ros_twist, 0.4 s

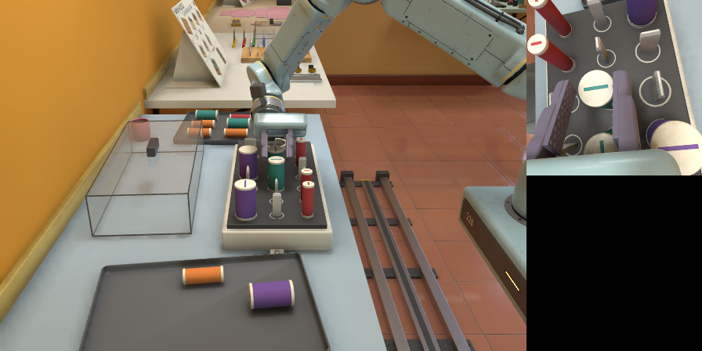R 550 -157 123, 0 83 -55, 100 1 2, 35. Base. Camera 547 761 514, 1 -90 -43, -100 -1 0

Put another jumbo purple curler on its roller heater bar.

twist: {linear: {x: 0.027, y: 0.151, z: 0.073}, angular: {x: -0.53, y: 0.06, z: -0.49}}
gripper: {position: 0.045}
cmd_vel: {linear: {x: 0.000, y: 0.000}, angular: {z: 0.000}}
